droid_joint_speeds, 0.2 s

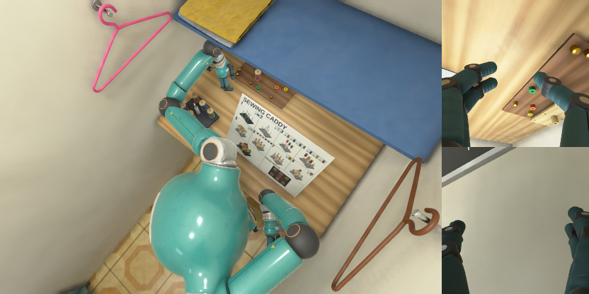R joints 136 -11 -124 101 131 -114 39, 266 -113 109, 17 -99 -1, 35 7 -93, 126, tips 0 -75 146, 12 74 147, -12 74 147. L joints -44 39 82 101 -88 100 36, 25 660 102, 26 -6 -97, 17 99 -2, 46, tips 0 32 145, 12 -31 146, -12 -31 147. Torso joints 414. Base. Camera 166 38 1073, -15 28 -95, 99 10 -13

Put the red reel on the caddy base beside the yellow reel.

[0.00, 0.00, 0.00, 0.00, 0.00, 0.00, 0.00, 0.00, 0.000, 0.000, 0.000, 0.000, 0.000, 0.000, 0.000, 0.000, 0.000, 0.26, 0.67, -0.31, -0.64, -0.09, -0.14, -0.19, 0.63, 0.000, 0.000, 0.000, 0.000, 0.000, 0.000, 0.000, 0.000, 0.000, 0.000, 0.000, 0.000, 0.00]
